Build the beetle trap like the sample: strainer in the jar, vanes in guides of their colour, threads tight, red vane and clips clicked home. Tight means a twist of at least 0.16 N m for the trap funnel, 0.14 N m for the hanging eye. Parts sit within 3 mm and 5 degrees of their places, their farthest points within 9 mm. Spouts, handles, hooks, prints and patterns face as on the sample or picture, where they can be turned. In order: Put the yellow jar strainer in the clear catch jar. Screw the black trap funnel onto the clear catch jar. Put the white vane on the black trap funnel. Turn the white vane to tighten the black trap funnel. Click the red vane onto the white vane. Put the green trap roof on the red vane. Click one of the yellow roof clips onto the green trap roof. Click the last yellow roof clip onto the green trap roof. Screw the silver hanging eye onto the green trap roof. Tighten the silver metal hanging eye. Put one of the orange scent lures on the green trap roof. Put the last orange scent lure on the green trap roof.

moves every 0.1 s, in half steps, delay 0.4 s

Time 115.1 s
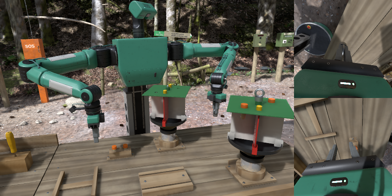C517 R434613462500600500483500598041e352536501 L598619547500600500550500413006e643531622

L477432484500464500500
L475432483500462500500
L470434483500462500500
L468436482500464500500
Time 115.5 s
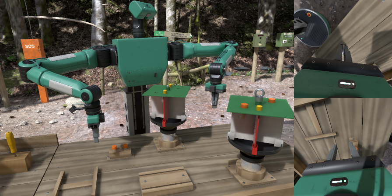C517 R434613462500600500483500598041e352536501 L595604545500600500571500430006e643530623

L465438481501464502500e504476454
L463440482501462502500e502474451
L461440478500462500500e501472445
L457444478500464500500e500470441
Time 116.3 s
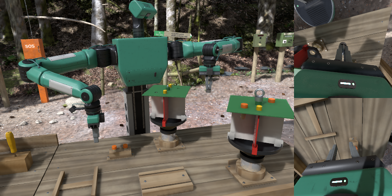C517 R434613462500600500483500598041e352535501 L582577536500600500598500479006e644522606

L446458474498464501500
L445460475500464500500
L444462473500462500500
L441468472500462500500
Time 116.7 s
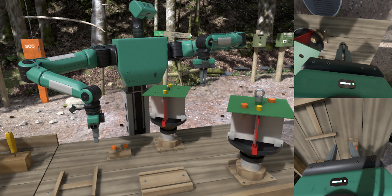C517 R434613462500600500483500598041e352536501 L571566530500600500600499508006e643515592

L441470472499464503500e464464435
L439472473498464501500e461460439
L439476473498462501500e457462438
L439480473500462500500
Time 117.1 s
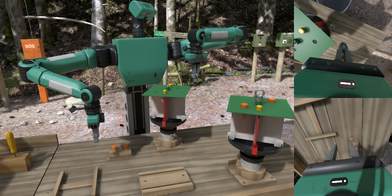C517 R434613462500600500483500598041e352536501 L559558524501600501594499535006e637506577

L441484472500464500500
L439488473498464501500
L439490473498464501500
L442494474498464501500
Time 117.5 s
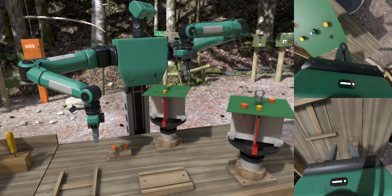C517 R434613462500600500483500598041e352536501 L546552517501600500580499560006e629498563

L445498475498464501500e450476457
L448502477499462503500e452478462
L454506481501464502500
L471510489500474500500
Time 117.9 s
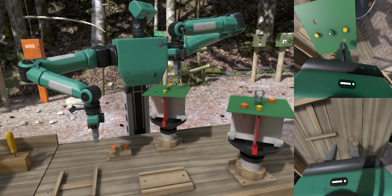C517 R434613462500600500483500598041e352536501 L532550511501600500560499580006e618491550

L487512495498482501500
L496508502
L500506504
L502502504
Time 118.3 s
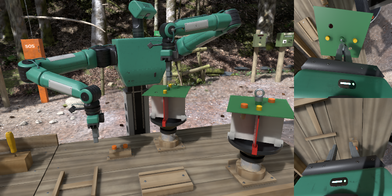C517 R434613462500600500483500598041e352536501 L521551505501600501537499593006e608487541

hold
hold
hold
hold
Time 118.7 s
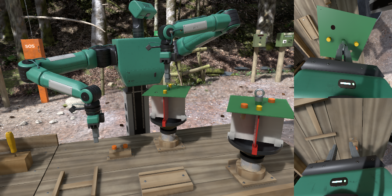C517 R434613462500600500483500598041e352536501 L520554505500600500532500595006e606487540

L504498505
hold
hold
hold
L502504504
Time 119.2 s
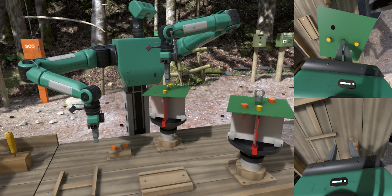C517 R434613462500600500483500598041e352536501 L520553505500600500532500595006e606487539

L502510504
L502512504
L502510504500502500500
L502506504
hold
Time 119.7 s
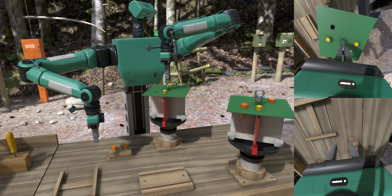C517 R434613462500600500483500598041e352536501 L521554505500600500532500595006e606487540

L501500502
hold
hold
L502498504
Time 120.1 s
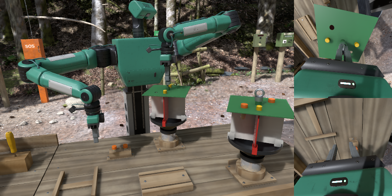C517 R434613462500600500483500598041e352536501 L521556505500600500533500594006e606488539

hold
L499502503
L496506502
L496510502
L501510502
L502506504
hold
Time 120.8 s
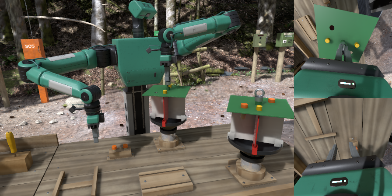C517 R434613462500600500483500598041e352536501 L520557505500600500533500594006e606489539

hold
hold
L502502504500502500500
L502504504500510500500
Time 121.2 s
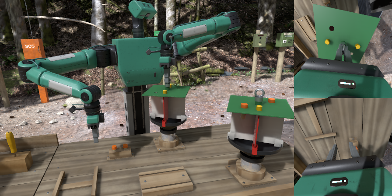C517 R434613462500600500483500598041e352536501 L520559505500600500533500594006e606490538

L503504503500536500500
L503504503500566500500
L502504504500590500500e503524492
L502504505499604498500
L502504505499608498500
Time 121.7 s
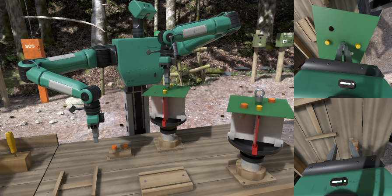C517 R434613462500600500483500598041e352536501 L520559505500600500539500592006e606490538

L504504505500610500500
L503504503500610500500e505530491
L503504503500610500500
L503504503500610500500
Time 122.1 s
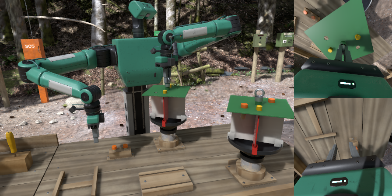C517 R434613462500600500483500598041e352536501 L520559505500600500588500547006e607495537

L503504503500610500500e501526493
L503504503500610500500
L503504503500610500500
L503504503500610500500
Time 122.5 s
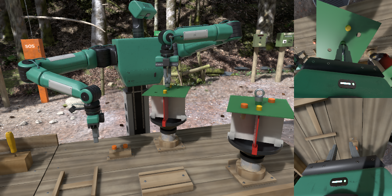C517 R434613462500600500483500598041e352536501 L520559505500600500595500468006e609501535

L503504503500610500500e499524494
L503504503500610500500
L501504502500610500500
L501504502500610500500
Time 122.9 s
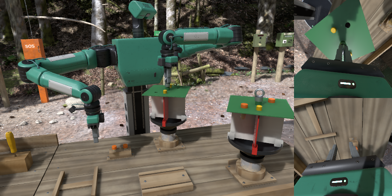C517 R434613462500600500483500598041e352536501 L521559505500600500541500409006e609506534

L501504502500610500500e498518495
L501504502500610500500
L502504504500610500500
L502504504500610500500
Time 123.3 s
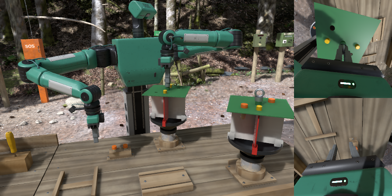C517 R434613462500600500483500598041e352536501 L521559505500600500462500408006e609511532

L501506502500610500500
L501506502502610499500e495518494
L500504504502610499500
L500504504500610500500
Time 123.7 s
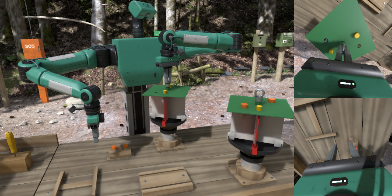C517 R434613462500600500483500598041e352536501 L521559504500600500406500465006e609515531

L502504504500608500500
L502506504502592499500e496516495
L502504504502572499500
L502502504500542500500
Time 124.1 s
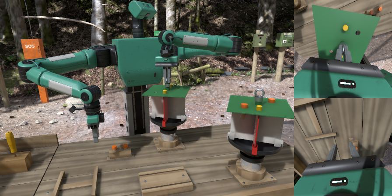C517 R434613462500600500483500598041e352536501 L520559504500600500411500545006e608519530

L502498504500514500540
L502498504500502500540
L502498504500500500535
hold
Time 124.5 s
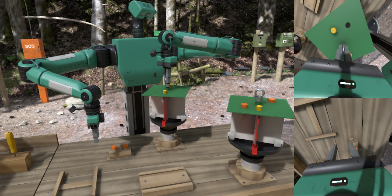C517 R434613462500600500483500598041e352536501 L520559504500600500453500588006e608522530

L502498504500496500500
L502498504500474500500
L504500505500446500500
L504500505500418500500e504488505
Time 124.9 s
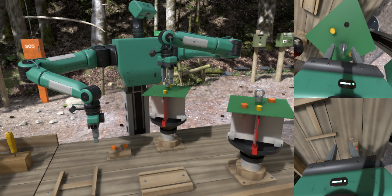C517 R434613462500600500483500598041e352536501 L520559504500600500455500589054e608523529

L502498504500398500500
L502498504499390498500
L502500504499390498500e502480504
L501498502498388501500
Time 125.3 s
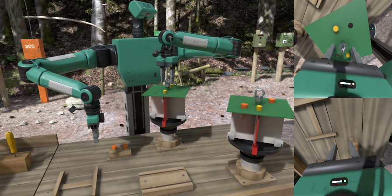C517 R434613462500600500483500598041e352536501 L520559505500600500432500573054e608522530

L501498502498388501500
L502498504500388500500e502482504
L502500504500388500500
L501498502500390500500e502478505
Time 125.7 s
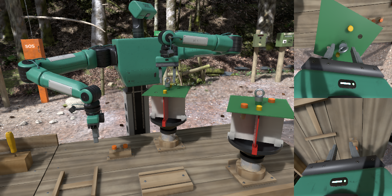C517 R434613462500600500483500598041e352536501 L520559505501600500400501500054e608518531

L501498502500390500500
L502498504498388501500
L502498504498388501500e501478506
L502498504500390500500
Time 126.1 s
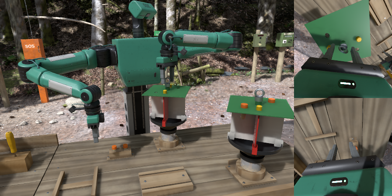C517 R434613462500600500483500598041e352536501 L521559505501600500434501425054e609514531

L502498504500390500500
L501500502500388500500e498476505
L501498502500388500500
L502498504498388501500
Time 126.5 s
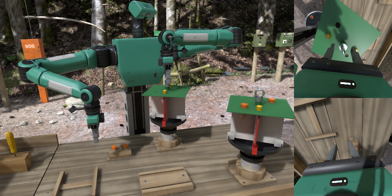C517 R434613462500600500483500598041e352536501 L521559505501600500512500401054e609509533

L502498504498388501500e499476507
L502498504500390500500
L502498504500390500500
L501500502498388501500e495472509
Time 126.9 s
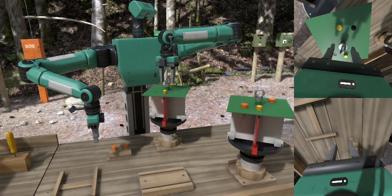C517 R434613462500600500483500598041e352536501 L520559505501600500582500443054e608503534

L501498502498388501500
L502498504499388503500
L502498504501388502500e493470510
L502498504500390500500
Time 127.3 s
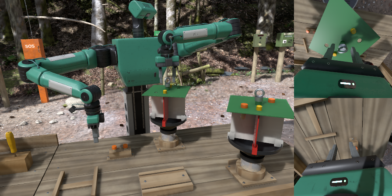C517 R434613462500600500483500598041e352536501 L520559505501600500597499523054e608498535

L501498502500392500500
L501498502498408501500
L502498504498430501460
L502498504500462500460
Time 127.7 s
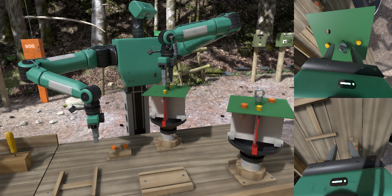C517 R434613462500600500483500598041e352536501 L521559505500600501547499588054e607491538

L502498504500488500460
hold
hold
hold
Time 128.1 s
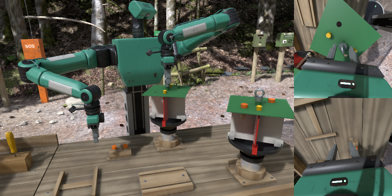C517 R434613462500600500483500598041e352536501 L520559505500600500488500599031e605486539

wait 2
L501502502500502500500
L501504502500510500500e499502498
L502504504500536500500e502510495
L502504504500566500500
